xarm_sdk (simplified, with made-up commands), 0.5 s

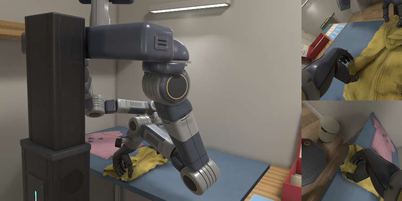R 242 84 20, 11 -16 -98, -3 99 -17, 36, tips 15 21 124, 20 72 125, 4 72 125, -12 73 121, -28 75 109. L 491 79 40, -3 -7 -100, 39 92 -8, 56, tips 15 -11 124, 21 -82 125, 4 -82 126, -13 -83 122, -28 -84 109. Base. Camera -479 -601 484, 78 61 -16, 62 -78 4
right.set_servo_cartesian([242.1, 84.3, 19.8, -170.2, 6.0, -177.1])
right.set_gripper_position(318)
right.move_thumb(15.0, 21.4, 124.4)
right.move_index(20.4, 72.1, 125.2)
right.move_middle(3.9, 72.4, 125.0)
right.move_ring(-12.4, 72.8, 121.5)
right.move_little(-27.6, 74.9, 109.0)
left.set_servo_cartesian([490.8, 78.5, 40.4, -175.7, -0.2, 157.1])
left.set_gripper_position(495)
left.move_thumb(14.6, -11.5, 124.5)
left.move_index(20.9, -82.4, 125.3)
left.move_middle(3.9, -82.5, 125.5)
left.move_ring(-12.7, -82.8, 121.6)
left.move_little(-27.9, -84.3, 109.2)
base.move(0.0, 0.0, 0.0)

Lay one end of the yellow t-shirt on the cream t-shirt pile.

right.set_servo_cartesian([242.7, 83.1, 16.6, -169.6, 5.9, -177.0])
right.set_gripper_position(329)
right.move_thumb(15.0, 20.8, 124.4)
right.move_index(20.5, 74.1, 125.3)
right.move_middle(4.3, 73.4, 125.8)
right.move_ring(-12.4, 72.9, 121.5)
right.move_little(-27.6, 75.1, 109.0)
left.set_servo_cartesian([491.4, 78.6, 33.7, -175.8, -0.2, 157.1])
left.set_gripper_position(425)
left.move_thumb(15.6, -18.5, 124.5)
left.move_index(20.9, -79.4, 125.3)
left.move_middle(3.9, -80.4, 125.5)
left.move_ring(-12.7, -76.8, 121.6)
left.move_little(-27.9, -78.3, 109.2)
